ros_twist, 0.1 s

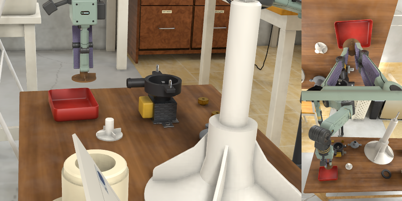R 857 -90 779, -1 0 -100, -22 -98 1, 16. Camera 1212 951 1106, -42 -83 -35, -90 44 4

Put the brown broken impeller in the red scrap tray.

twist: {linear: {x: 0.048, y: -0.024, z: -0.086}, angular: {x: 0.00, y: 0.00, z: 0.00}}
gripper: {position: 0.009}
